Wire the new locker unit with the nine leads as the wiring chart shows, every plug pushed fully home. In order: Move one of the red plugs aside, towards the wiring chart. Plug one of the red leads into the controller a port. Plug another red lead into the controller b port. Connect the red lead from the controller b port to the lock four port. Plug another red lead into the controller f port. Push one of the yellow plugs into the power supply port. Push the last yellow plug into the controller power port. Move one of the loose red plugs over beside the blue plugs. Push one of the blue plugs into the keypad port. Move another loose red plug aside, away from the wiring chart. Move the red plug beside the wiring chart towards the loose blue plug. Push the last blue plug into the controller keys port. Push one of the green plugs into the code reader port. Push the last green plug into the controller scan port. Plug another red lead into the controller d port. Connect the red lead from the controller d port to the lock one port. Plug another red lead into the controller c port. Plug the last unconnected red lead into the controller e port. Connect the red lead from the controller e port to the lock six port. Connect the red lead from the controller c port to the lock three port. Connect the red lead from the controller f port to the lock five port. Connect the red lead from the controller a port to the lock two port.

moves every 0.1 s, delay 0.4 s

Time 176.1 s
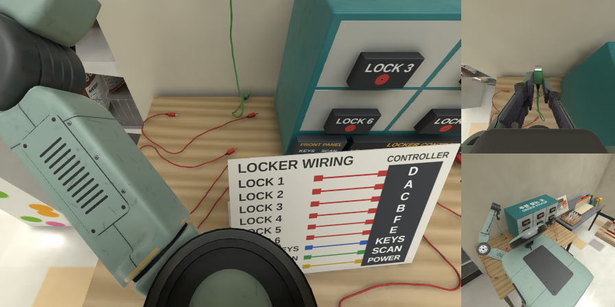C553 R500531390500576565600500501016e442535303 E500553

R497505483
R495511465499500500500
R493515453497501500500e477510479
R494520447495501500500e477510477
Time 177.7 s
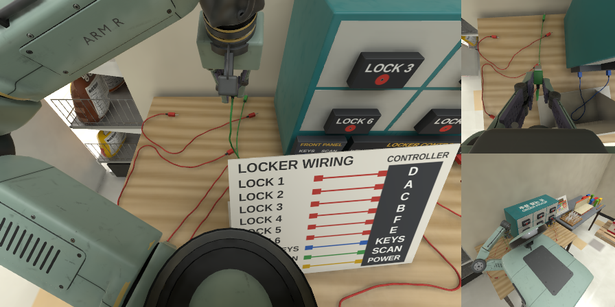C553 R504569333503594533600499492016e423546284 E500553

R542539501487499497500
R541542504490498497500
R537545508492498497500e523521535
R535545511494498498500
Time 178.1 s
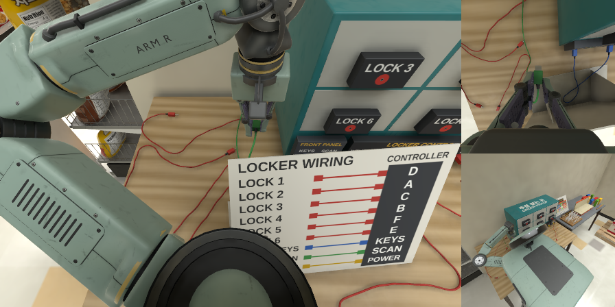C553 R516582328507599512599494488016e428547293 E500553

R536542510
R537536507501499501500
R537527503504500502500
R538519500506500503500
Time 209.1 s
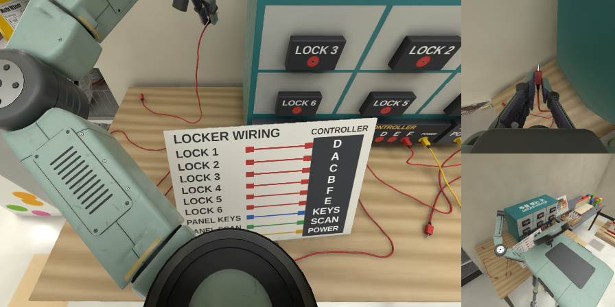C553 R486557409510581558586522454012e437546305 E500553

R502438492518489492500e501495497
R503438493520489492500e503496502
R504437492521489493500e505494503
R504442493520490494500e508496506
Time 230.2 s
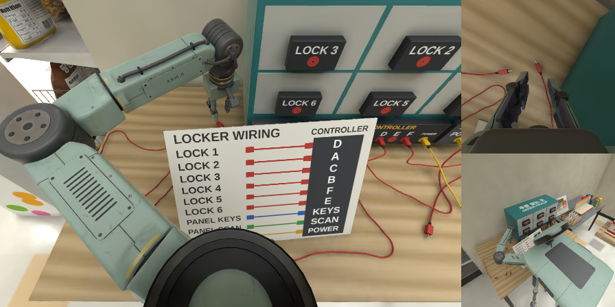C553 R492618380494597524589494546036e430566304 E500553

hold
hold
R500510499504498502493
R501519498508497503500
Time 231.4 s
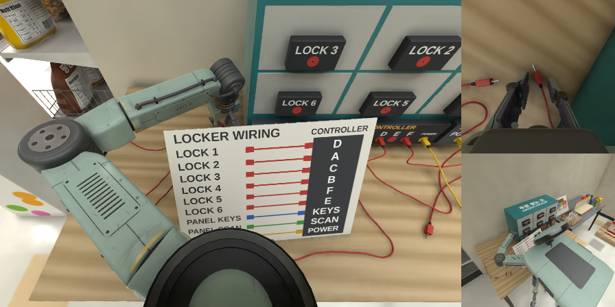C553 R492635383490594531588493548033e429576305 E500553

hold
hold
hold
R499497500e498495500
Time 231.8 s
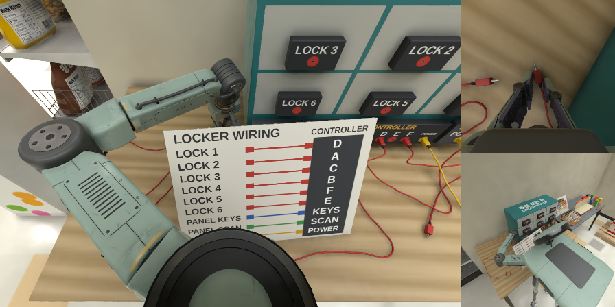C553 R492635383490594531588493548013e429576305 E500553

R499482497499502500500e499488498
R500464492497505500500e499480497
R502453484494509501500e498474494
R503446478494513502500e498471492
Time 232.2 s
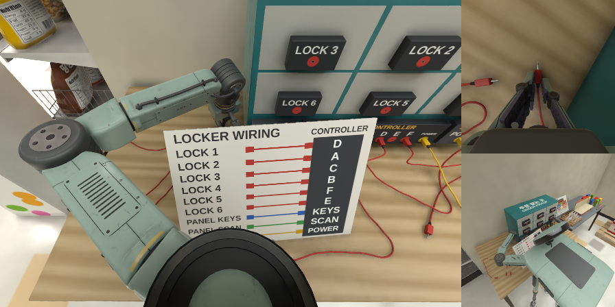C553 R492636383490594531588493548012e429576305 E500553

R504446471497515503500e496472487
R505448468501514503500e493474482
R506449465505514503500e491479478
R507451464507514503500e490481475
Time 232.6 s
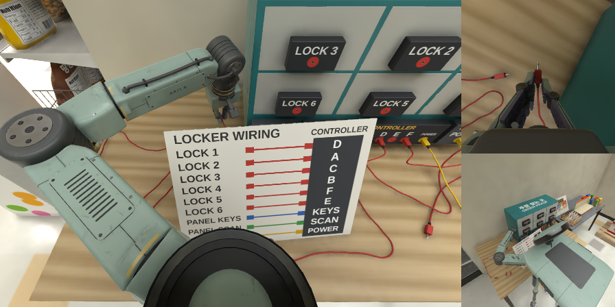C553 R493619378492596527592496539012e429568303 E500553

R507453464507514502500e490483474
R506457467507512502500
R504468475506509501500
R503479483505506500500
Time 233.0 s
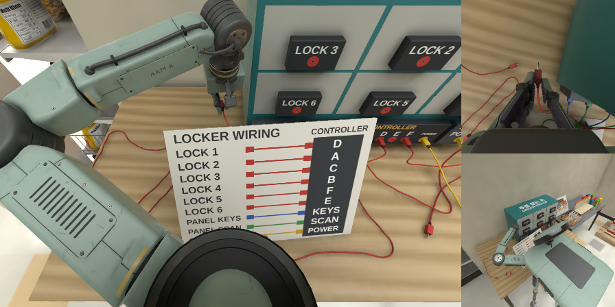C553 R495597364494594533598499519012e426557295 E500553

R502490492502503500500
R501497497
hold
hold
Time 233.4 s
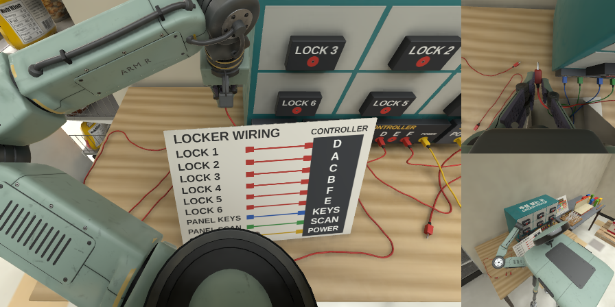C553 R497580352498590544600500503012e422552285 E500553

hold
B500497500
B500490500
B500483500
B500476500
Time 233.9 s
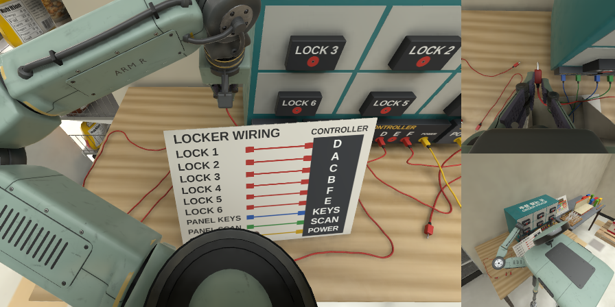C553 R498579350499590544600501501012e421551284 E500553

B501470500
B501466500
B500462499
B500460499
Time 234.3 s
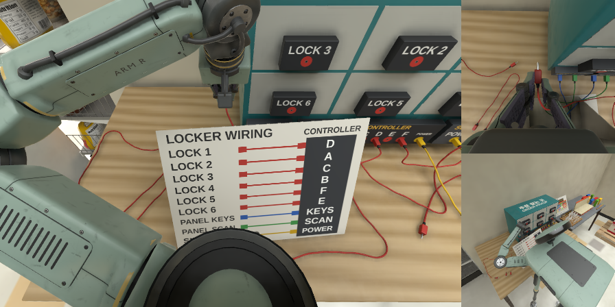C553 R498579350499590544600500501012e422551284 E500553

R500499500 B500460500
B500462500
B500463500
B500466500
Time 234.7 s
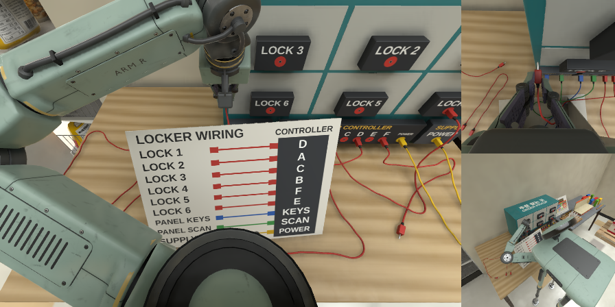C553 R498579350499590544600500501012e419551284 E500553

B500471500
B501476500
B501483500
B500490500
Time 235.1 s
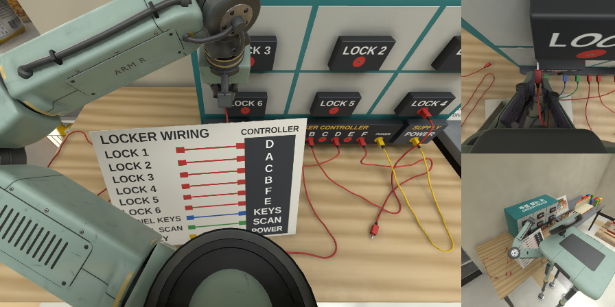C553 R498579350499590544600501501012e419551284 E500553

hold
hold
hold
hold
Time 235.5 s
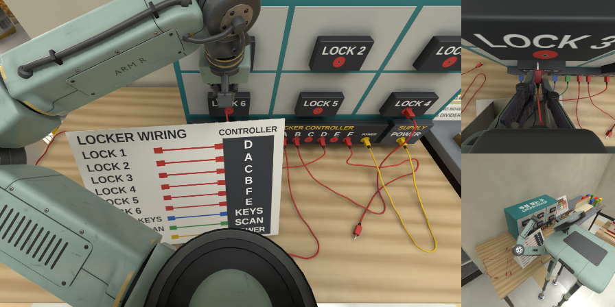C553 R497579350499590544600501501012e421551284 E500553

hold
hold
R517499497495503500500
R536498493490506500500
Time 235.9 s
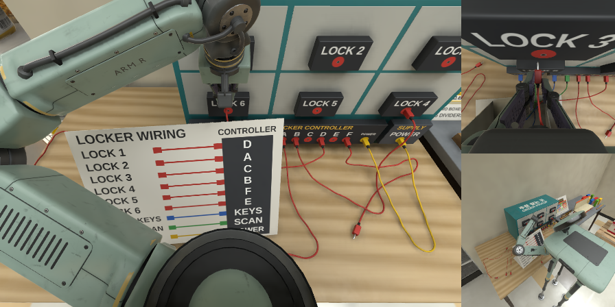C553 R498579350499590544600501501012e421551284 E500553

R550497491488507501500
R555496491487507500500e538478541
R557496491487507500500e542478539
R559496492489506499500e545482538
R558495494493503498500e544485532
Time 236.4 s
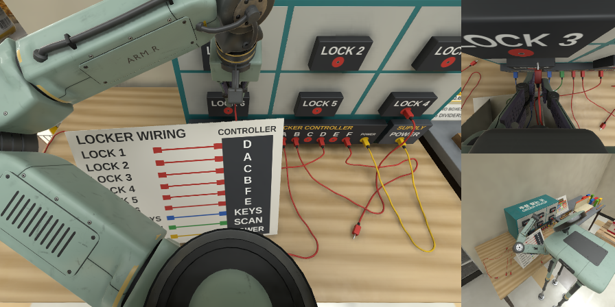C553 R505578349501593538600500497012e426549291 E500553

R559494497496501497500e547495534
R558493499499498497500e547502533
R558493501501497496500
R557492502502497496500e548501523
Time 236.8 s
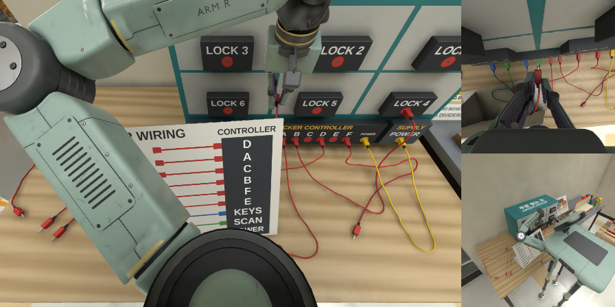C553 R530577345503598520599500487012e444539308 E500553

R558491501502496496500e552503521
R558491502501496497500
R557490502501497497500
R558487502500497497500
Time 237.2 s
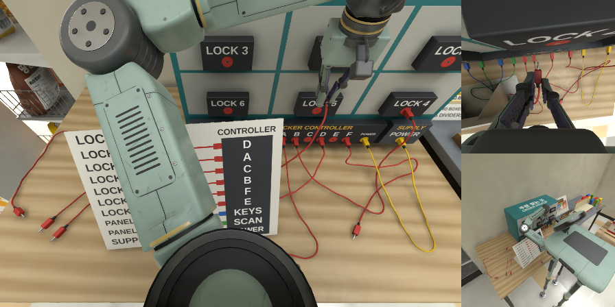C553 R555574344506598516599496489012e465537322 E500553

R557486502500497498500e559501504
R555484502499497500500e563501499
R554483501499496502500e566497490
R549483501499496502500e562493483
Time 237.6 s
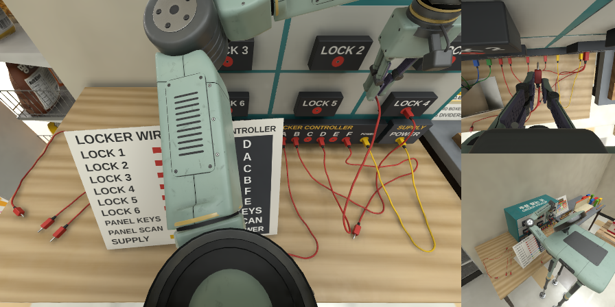C553 R581569345509598517599492494012e489536329 E500553

R541485502499497502500e554494480
R528492505499498501500e537498485
R516500506500498501500
R506502505501499500500
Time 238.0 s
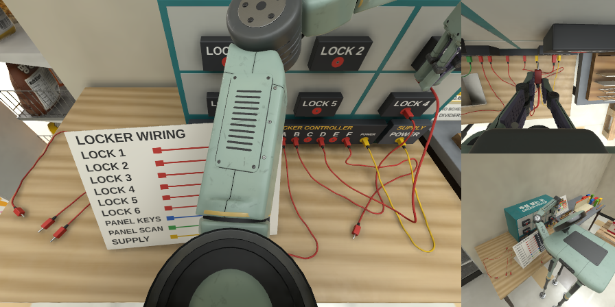C553 R605563346507599515600493499012e517536328 E500553

hold
hold
R500500500
hold
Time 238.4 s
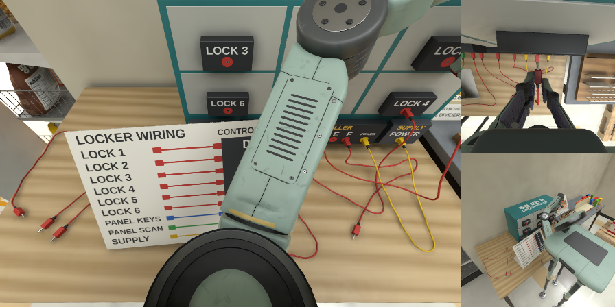C553 R618559347504599513600496503012e535534321 E500553

hold
hold
hold
hold
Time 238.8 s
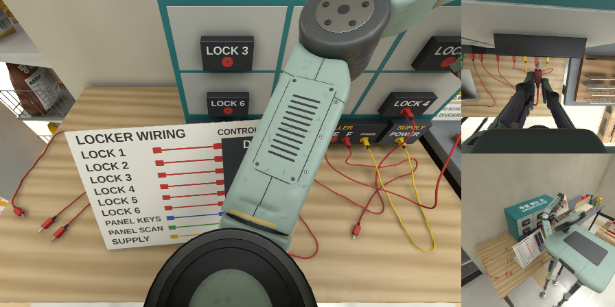C553 R619559347504599514600495503012e535534321 E500553

hold
hold
hold
hold
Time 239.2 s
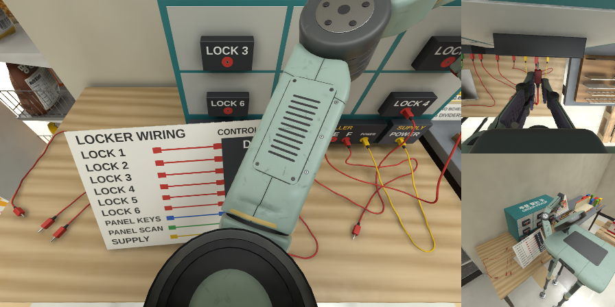C553 R619559347504599514600495503012e535534321 E500553

hold
R500500501
R500500503500501500500
R500501506500502500500
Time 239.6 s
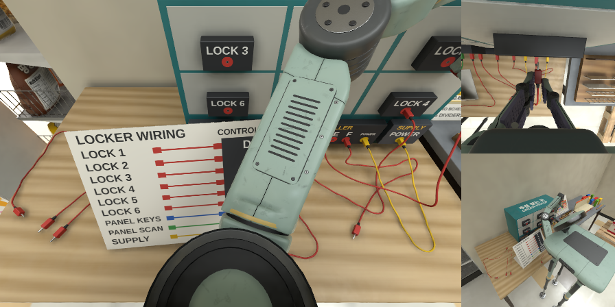C553 R619559347504599514600495503012e535534321 E500553

R500501507500502500500
R500500506
R500500505
R500500505
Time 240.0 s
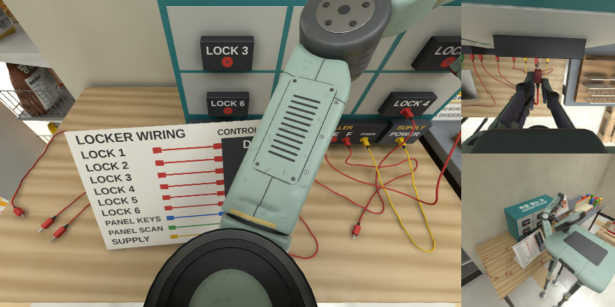C553 R619559348504599514600495503012e535535321 E500553

hold
hold
R500501502500500500500
hold
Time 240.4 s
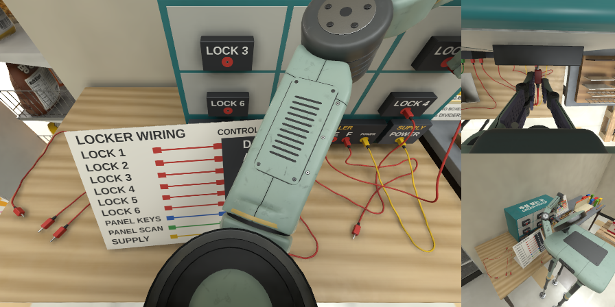C553 R619559350504599513600495501012e536535321 E500553

hold
R500501505
R500501508
R500502511
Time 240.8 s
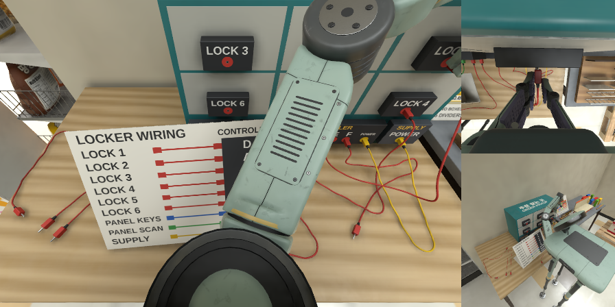C553 R619559351504599513600495501012e536535321 E500553

R500503511
R500504510504500500500
R500505509506500500500
R500502503502500500500
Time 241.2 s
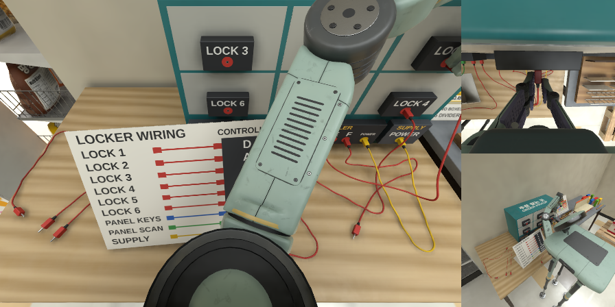C553 R618559352504599513600496501012e537535321 E500553

R500500502498499499500
R500500501
R500500501499500500500
hold
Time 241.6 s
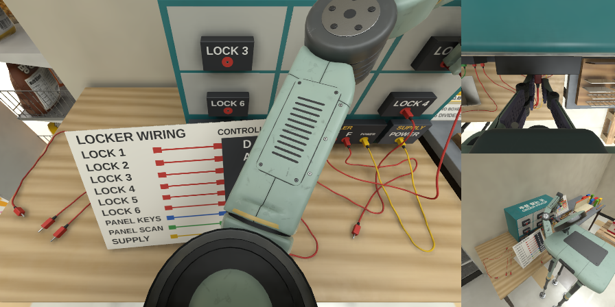C553 R619560353504599516600496500012e537535321 E500553

hold
hold
R500500501500500500512
hold
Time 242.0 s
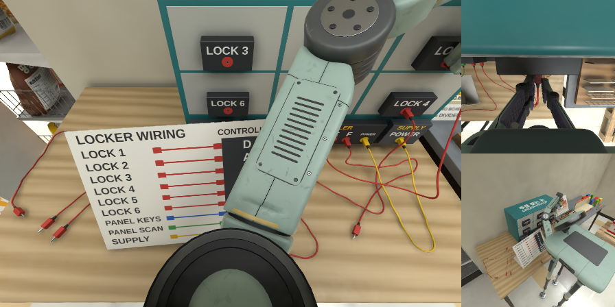C553 R619559353505599513600495501012e537536321 E500553

hold
hold
hold
hold
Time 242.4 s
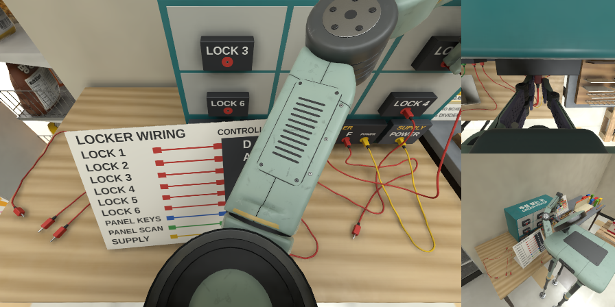C553 R618559353504599513600496501015e537536321 E500553

R499494498
R499483495
R496479494500501500500
R491485495500502500500e493490497
R483493497500503500512e480493505
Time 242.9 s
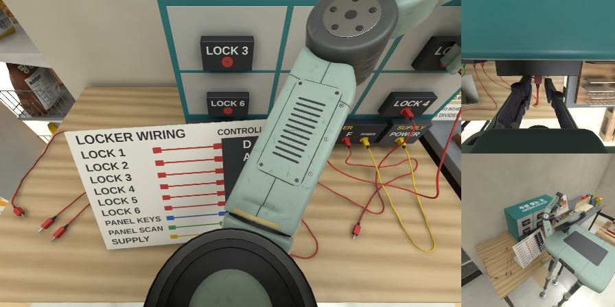C553 R618559353504599513600496501024e537536321 E500553

R475499498500505500500e469497513
R470502498499507500500e462500515
R467505498499508500500
R461508498499509500500
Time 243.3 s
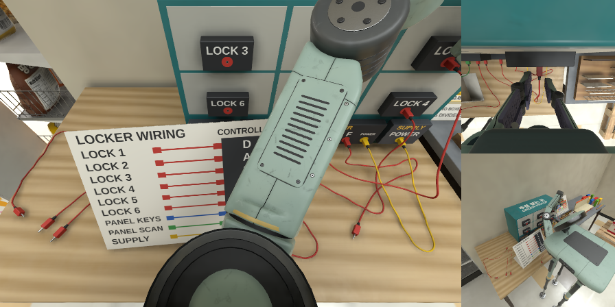C553 R615552351505599513600496499024e534531320 E500553

R451511498499511500500
R443513498499513499500e437512513
R440514498499514500500e436514508
R441514498499514501500e440517504
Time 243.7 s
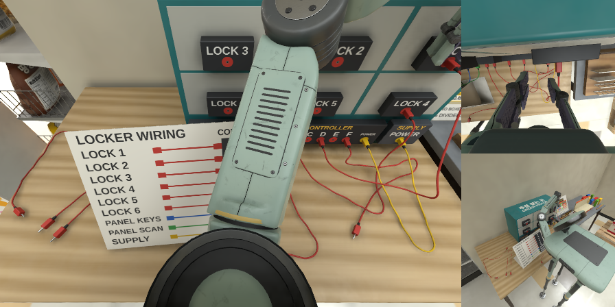C553 R604553350506599513599495490036e521532324 E500553

R446513498498513501500e448518501
R449512498498512501500e452517497
R447512497499512501500e449507488
R447511497500512502500e450506484
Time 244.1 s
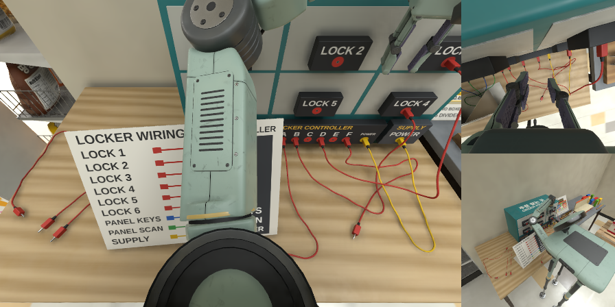C553 R581558349509599512596494472036e495537330 E500553

R444511497500512503500e448503477
R442512496499513503500e448502472
R438511495500513503500e448501466
R438510495501513503500e451505464
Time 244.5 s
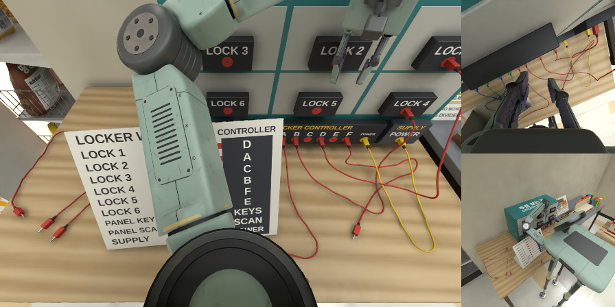C553 R558564348511599509589494454036e471543327 E500553

R440511495501513504500e456505461
R439512495501514504500e458502455
R439512495501514503500e460506453
R439513495501514502500e464507450
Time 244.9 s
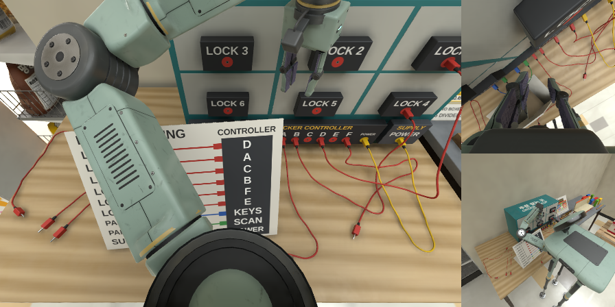C553 R533569346509599508579498438036e449544315 E500553

R440514495501514502500e469502445
R441515495502515501500e473508447
R442516495502515500500e478512450
R442518495501515500500e483510451
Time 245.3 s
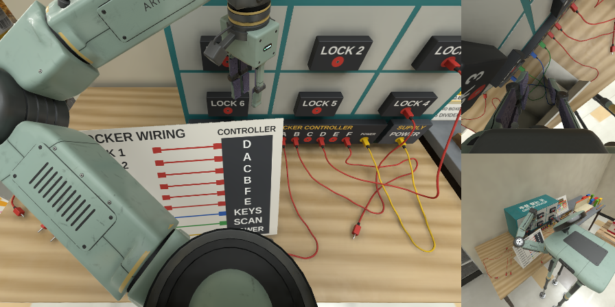C553 R506574343507599509565503424036e430547296 E500553

R442519495500515500500e486514457
R442519495500516499500e490512461
R442520496500516498500e492515466
R443521496500516498500e494516472
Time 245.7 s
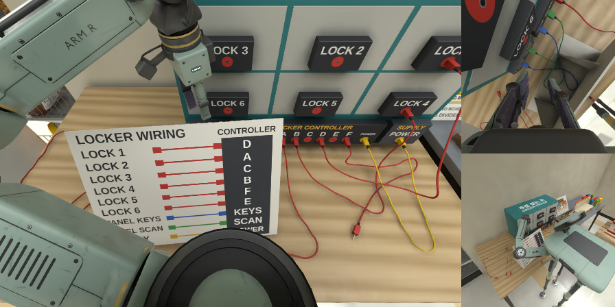C553 R480580341508599510546505411036e418551273 E500553

R444522496500516499500e497509477
R444522496500516499500e498509483
R443522496499517499500e499504488
R443523497499517498500e500502493
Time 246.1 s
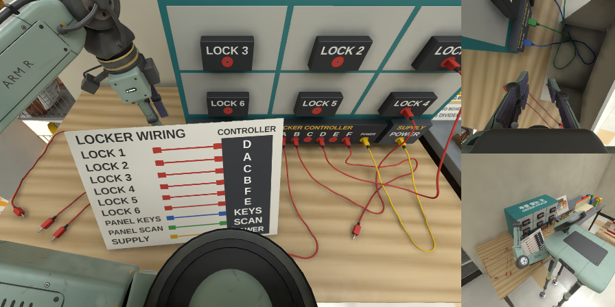C553 R455589339513599508524505403036e413557256 E500553

R444522497499516499500e499507500
R444523497499516499500e499505507
R444523498499517499500e500500511
R443524498498517499500e500504518
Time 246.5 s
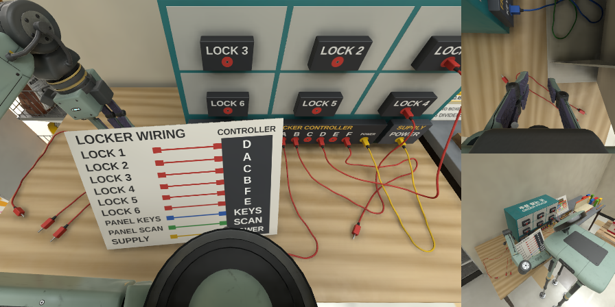C553 R430599337517598504500504400036e412562248 E500553

R444525498498517499500e500510523
R448527499498516499500e501512527
R452528499498515500500e502511530
R462526500499512501500
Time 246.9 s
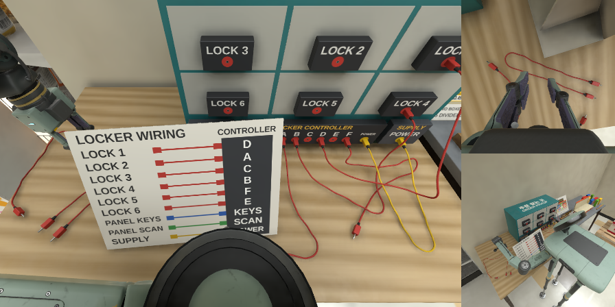C553 R406609335521598497476503403036e411563250 E500553

R475522500499508501500
R488515501500504501500
R497506502
hold
